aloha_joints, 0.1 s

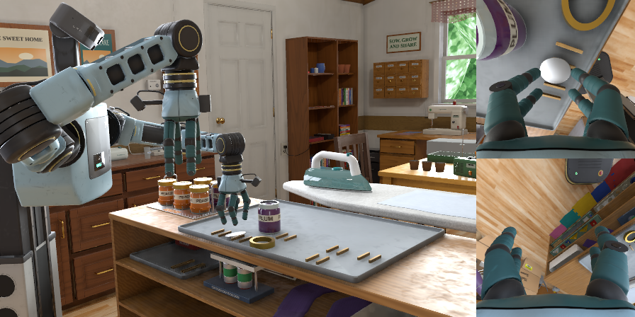R joints 130 76 -99 114 -68 113 132, 368 -331 314, 0 0 -100, 0 100 0, 112, tips 19 -66 131, 19 66 131, -19 66 131, -19 -66 131. L joints 69 52 -76 110 76 -90 119, 447 190 66, 2 -1 -100, -47 -88 0, 43, tips 19 30 131, 19 -29 131, -19 -29 131, -19 29 131. Torso joints 701. Base. Camera 473 -1216 445, -1 99 -14, 100 0 -4
[1.201, 0.900, -1.333, 1.926, 1.329, -1.575, 2.078, 0.39, 0.019, 0.030, 0.131, 0.019, -0.029, 0.131, -0.019, -0.029, 0.131, -0.019, 0.029, 0.131, 2.276, 1.331, -1.726, 1.997, -1.182, 1.975, 2.305, 1.00, 0.019, -0.066, 0.131, 0.019, 0.066, 0.131, -0.019, 0.066, 0.131, -0.019, -0.066, 0.131, 0.701, 0.000, 0.000, 0.000]

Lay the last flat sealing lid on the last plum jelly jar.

[1.137, 1.008, -1.328, 2.021, 1.265, -1.405, 1.960, 0.40, 0.019, 0.031, 0.131, 0.019, -0.030, 0.131, -0.019, -0.030, 0.131, -0.019, 0.030, 0.131, 2.276, 1.331, -1.725, 1.997, -1.182, 1.976, 2.306, 1.00, 0.019, -0.066, 0.131, 0.019, 0.066, 0.131, -0.019, 0.066, 0.131, -0.019, -0.066, 0.131, 0.701, 0.000, 0.000, 0.000]
